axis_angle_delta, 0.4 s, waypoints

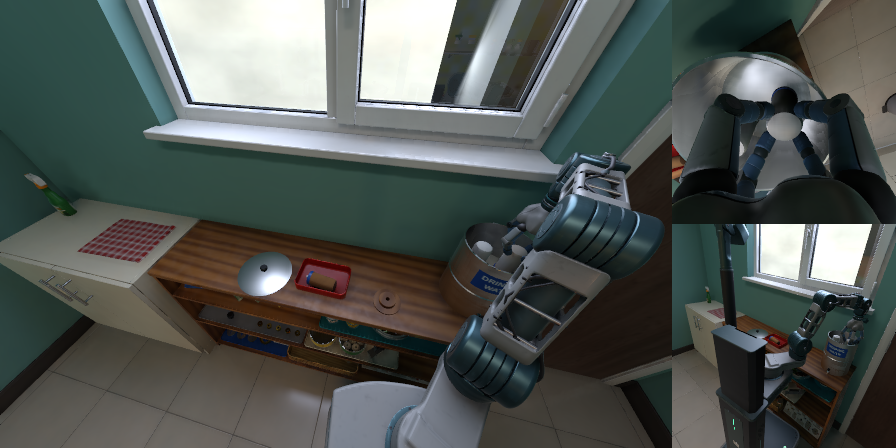R 523 -319 261, 0 0 -100, -98 -21 0, 41, tips 0 -30 156, 31 0 157, 0 31 157, -30 0 157. Base. Camera 23 173 768, 73 8 -67, 11 -99 0

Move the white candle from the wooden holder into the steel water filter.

position: 0.0 -0.1 -0.1; rotation: 0.00 0.00 -1.00 29.7; gripper: 2.7; thumb: 0.0 1.4 -0.5; index: -2.6 0.2 -1.4; middle: 0.2 -2.6 -1.4; ring: 2.4 0.1 -1.2
base: 0.0 0.0 0.0
